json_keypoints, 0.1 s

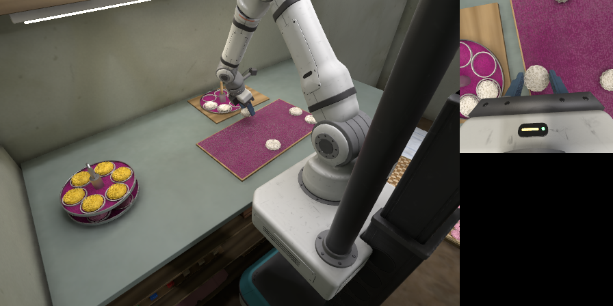R 542 -107 867, -1 -42 -91, -100 4 0, 53. Base. Camera -183 499 1469, 61 -42 -67, -60 -80 -4
{"arm": {"points": [543.4, -56.6, 975.8, 577.9, -108.7, 867.2, 505.3, -105.9, 867.0]}, "base": [0.0, 0.0, 0.000]}

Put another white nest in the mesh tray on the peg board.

{"arm": {"points": [595.6, -33.7, 976.4, 629.5, -85.3, 867.7, 559.6, -83.4, 867.6]}}
